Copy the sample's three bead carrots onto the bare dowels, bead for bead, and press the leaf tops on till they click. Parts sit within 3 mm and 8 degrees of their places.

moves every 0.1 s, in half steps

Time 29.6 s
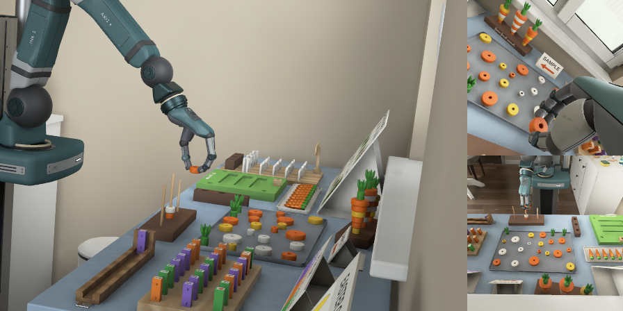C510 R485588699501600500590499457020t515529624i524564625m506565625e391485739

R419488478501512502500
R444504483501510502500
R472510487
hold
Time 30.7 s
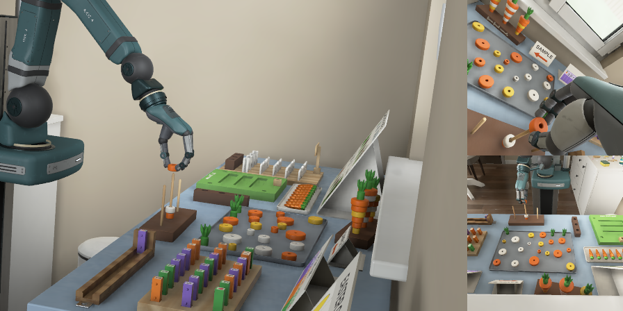C510 R473587696500600500587500451020t515529624i524564625m506565625e383484742

R500508500
R500510500
R500512500t499512497
R500510500
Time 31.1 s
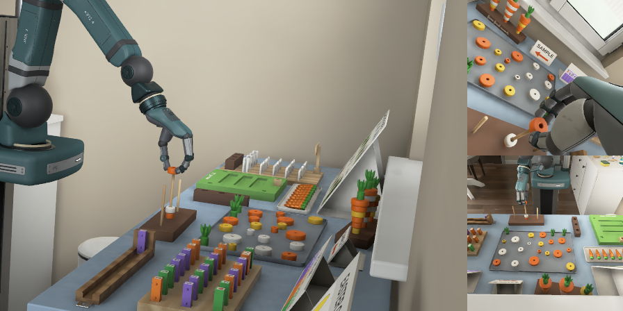C510 R473589696500600500587500451020t515529624i524564625m506565625e384484741

hold
hold
hold
R500522500
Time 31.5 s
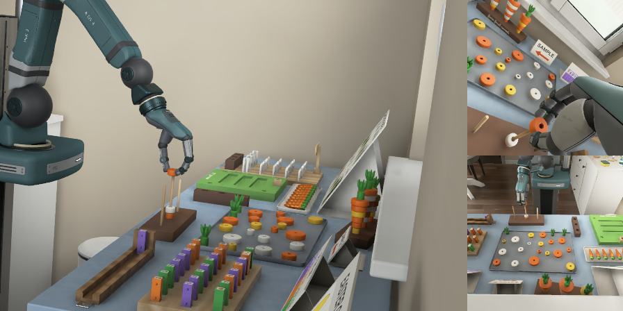C510 R473590696500600500587500451020t514529624i524564625m506565625e384484741

R499544498
R499566498
R500572500
R500566500
